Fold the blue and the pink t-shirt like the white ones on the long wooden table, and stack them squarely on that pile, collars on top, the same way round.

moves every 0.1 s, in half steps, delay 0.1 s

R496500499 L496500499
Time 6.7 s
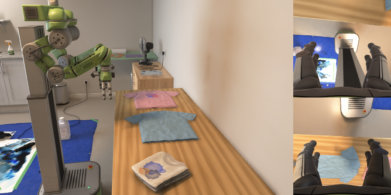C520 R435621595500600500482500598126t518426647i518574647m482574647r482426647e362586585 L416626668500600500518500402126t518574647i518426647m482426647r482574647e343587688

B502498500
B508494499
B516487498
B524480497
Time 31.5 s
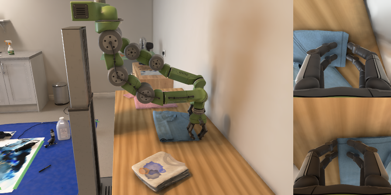C520 R569673550500600500400500495019t519484647i518519646m482519646r482481647e493602541 L583673619500600500589501454022t519519646i518481646m482481646r482519647e512579626

R492504501t500506500i500496501m500496501r500505500 L490504503t500496500i500504500m500504500r500495500
R492506499t500506500i500495500m500495500r500505500 L490502503t500496500i500504501m500503501r500495500
R492506499t500506500i500495500m500495500r500505500 L490502503t500496500i500503501m500503501r500495500
R492506499t500506500i500495500m500495500r500505500 L490504503t500496500i500504501m500503501r500495500
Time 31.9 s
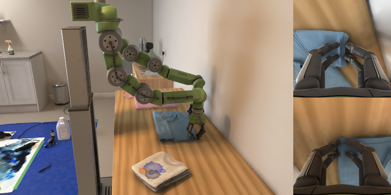C520 R568672550500600500400500495007t519491647i518514646m482514646r482487647e492602540 L582673620500600500589500454012t519514646i518486646m482485646r482513647e510581627

R490506499t500506499i500496500m500496500r500506499 L490504503t500495500i500505500m500504500r500495500
R490506499t500507499i500496500m500495500r500506500 L490504503t500495500i500505500m500504500r500494500
Ri500495500m500495500r500505500 Lt500495500i500505500m500504500r500494500
Rt500501500r500505500 Lt500495500i500505500m500504500r500494499
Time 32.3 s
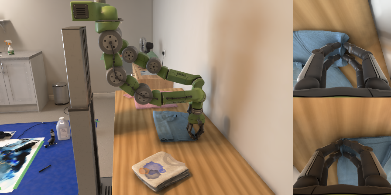C520 R567672550500600500400500495000t519496647i518511647m482510647r482492647e491603540 L581673620500600500589500454003t519509647i518491647m482490646r482508647e508583627

Ri500494500m500494500r500506500 Lt500494499i500505500m500504500r500493499
Ri500499499r500507499 Lt500494499i500506500m500505500r500493499
Rt500503499i500497499m500497499r500504498 Lt500493499i500501499m500506500
Rt500517491i500478489m500478488r500523487 Lt500492496i500511495m500511495r500487494
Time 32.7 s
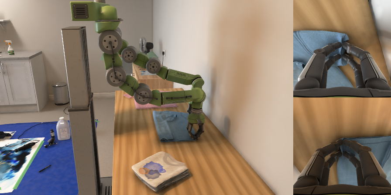C520 R567672550500600500400501495000t519496648i518510647m482509648r482493648e491603540 L581672620500600500589500454000t519506648i518490648m482490648r482506649e509583627

Rt500529482i500462475m500462473r500539471 Lt500478487i500531481m500530482r500468479
Rt500536473i500452461m500452460r500549458 Lt500468477i500546465m500545466r500453462
Rr500548458 Lt500464474i500550459m500549460r500450456
Rt500532475i500455463
R496504500 L494502502r500451456
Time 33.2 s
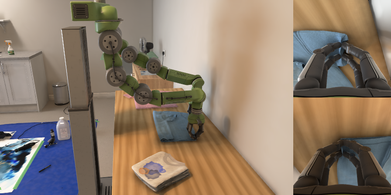C520 R567672550500600500400500495000t519500646i518508646m482509647r482493647e491603540 L581672620500600500589500454000t519505647i518491647m482490647r482505648e509583627

R496498500 L494490502
R496492502 L492478501500498500500
R494488502 L490468499
R492486499 L486466499500496500500
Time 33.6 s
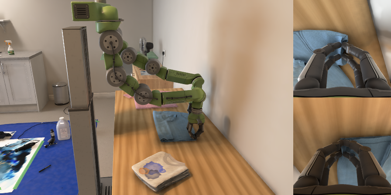C520 R567671550500600500400500495000t519499646i518508646m482509647r482493647e490603540 L580668620500600500589500455000t519505647i518491647m482490647r482505648e505585627

R490484499 L482464499500494500500
R492484499 L478462499500492500500
R490484501 L474462500500490500500
R488486499 L472464500500486500500
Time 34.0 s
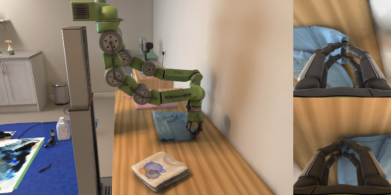C520 R565668550500600500400500495000t519499646i518508646m482509647r482493647e488603540 L576662620500600500592500460000t519505647i518491647m482490647r482505648e499588628

R486486499 L468468500500484500500
R486488499 L464470498500482500500
R482490501500500496500 L460472499500480496500
R482488501501500490500 L458476499499478492500
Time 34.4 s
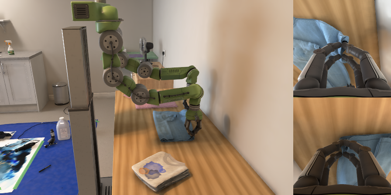C520 R563666550501600500400501495000t519499646i518508646m482509647r482493647e485603540 L569655620502600501596498472000t519505647i518491647m482490647r482505648e491592628

R480492499501500486500 L454480499499478490500
R480494499501500484500 L454482499499476486500
R480494499501500484500 L452486497499474486500
R480496499501500484500 L452490497499474486500e432522503
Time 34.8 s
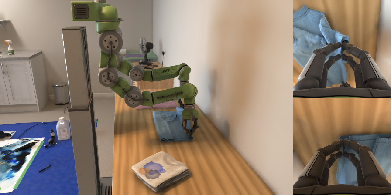C520 R559664550513599501401513495000t519499646i518508646m482509647r482493647e475607539 L559651619513599501599487491000t518505647i518491647m482491647r482505648e477598629

R480498501501500482500 L450494497497474486500e429520505
R478500501501500482500 L450496499495474486500e429520507
R478500501499500484500 L452500499495474486500
R482498499499500484500 L456502497495474486500
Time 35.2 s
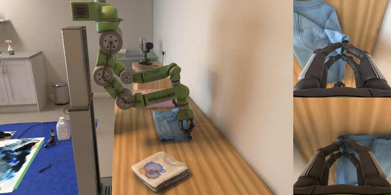C520 R555664550524597501403524495000t519499646i518508646m482509647r482493647e464609537 L551650619522597501597478508000t518505647i518491647m482491647r482505648e462602630

R484500499501500484500 L458506497495476486500
R482504499501500484500 L458510499495476486500
R482506499501500484500 L458512499493476486500
R482506499501500484500 L458516497493478486500
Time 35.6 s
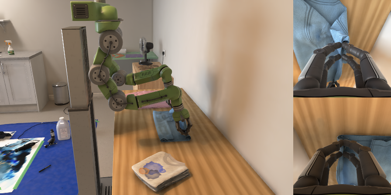C520 R553665550534594502406535495000t519499646i518508646m482509647r482493647e455611536 L543652619532595502591469526000t518505647i518491647m482491647r482505648e448606632

R482506499501500482500 L460518497493478486500
R484508499501500482500 L462520499493480484500
R486508499501500482500 L466522498491482483500m500548461
R488508501501500482500 L470524498491482483500
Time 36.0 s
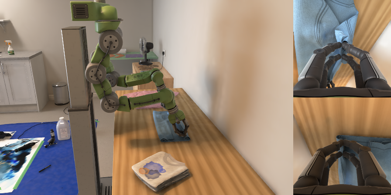C520 R550666549546589502411546495000t519499646i518508646m482509647r482493647e446612534 L536656618542591502583461540000t518505647i518491647m482491647r482505648e435608635

R488510499501500482500 L474526498493484484500
R490510499501500484500 L476528498493488486500
R490510499501500486500 L482528501495490488500
R492510499501500490500 L486528499497492490500
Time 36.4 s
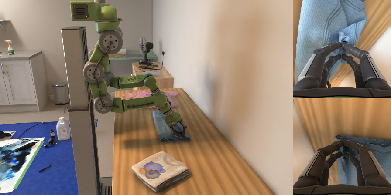C520 R548668549555583503417555496000t519499646i518508646m482508647r482493647e438612533 L531662618551586503574455550000t518505647i518491647m482491647r482506648e426609638

R496508500 L490526499496494494500
R498508500 L494526500496496498500
R500508500 L498522500
R500506500 L500518500
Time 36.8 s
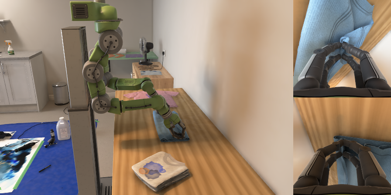C520 R548670549557582503418557496000t519499646i518508646m482508647r482493647e437612532 L530667618553585503571454553000t518505647i518491647m482491647r482506648e424609639

hold
hold
L498500500
hold
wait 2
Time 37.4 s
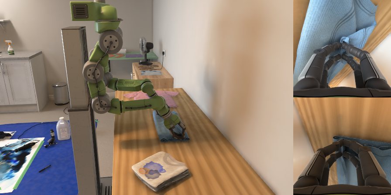C520 R548670549557582503418557496000t519499646i518508646m482508647r482493647e437612532 L530668618553585503571454553000t518505647i518491647m482491647r482506648e424610639

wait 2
R498498500t500529478i500457467m500456466r500545463 L498498502t500467477i500546464m500545465r500454461
Rt500512490i500475484m500474483r500527482 L496496502t500484489i500528483m500527483r500473481
R496496500t500488499i500502497m500502497r500497496 L496496500t500507498i500499497m500499497r500503496
R496496500t500478501i500516500m500515500r500484499 L496496500t500517500i500485500m500486500r500517499
R496496500i500517502m500517501r500481500 L496496500t500518500i500481500m500483501r500519499
